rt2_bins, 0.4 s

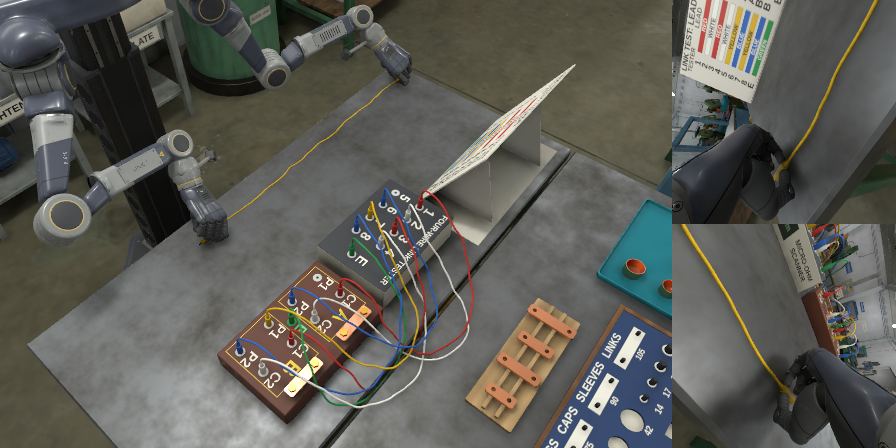R 380 -118 -2, 8 -42 -90, 98 18 1, 0, tips 17 36 105, 19 59 106, 7 43 71, -10 40 62, -21 39 56. L 349 685 -1, 8 43 -90, -99 17 0, 0, tips 17 -35 106, 18 -58 107, 6 -43 69, -10 -40 61, -21 -39 56. Base. Camera 1149 -499 1058, -42 46 -78, 74 67 -1

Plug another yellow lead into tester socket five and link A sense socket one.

0 128 128 128 128 128 128 255 128 129 128 128 127 128 128 128 125 128 128 126 128 128 127 128 128 128 128 128 128 255 128 128 128 128 128 128 128 128 125 128 128 126 127 127 126 128 128 128
